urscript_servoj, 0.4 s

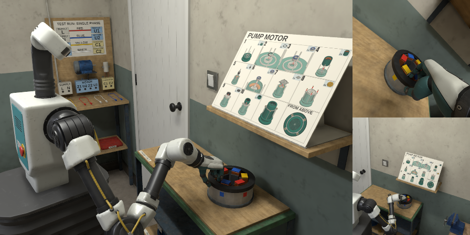R joints 7 34 130 14 -84 29, 479 -346 95, 21 -6 -98, 96 -19 22, 16, tips 16 26 124, 17 70 126, 6 44 64, -10 42 57, -22 41 51. Torso joints 326. Base. Camera -241 -1025 693, 59 74 -33, 78 -63 -1
servoj([0.1223, 0.5862, 2.2674, 0.2490, -1.4596, 0.5025])
rq_move(211)
set_thumb([0.016, 0.026, 0.124])
set_index([0.017, 0.070, 0.126])
set_middle([0.006, 0.044, 0.064])
set_ring([-0.010, 0.042, 0.057])
set_little([-0.022, 0.041, 0.051])
set_torso([0.326])
set_base([0.000, 0.000, 0.0000])

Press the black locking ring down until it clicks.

servoj([0.1322, 0.5869, 2.2729, 0.2529, -1.4736, 0.5024])
rq_move(202)
set_thumb([0.015, 0.023, 0.124])
set_index([0.015, 0.071, 0.125])
set_middle([0.006, 0.044, 0.074])
set_ring([-0.010, 0.040, 0.065])
set_little([-0.021, 0.040, 0.058])
set_base([0.000, 0.000, 0.0002])
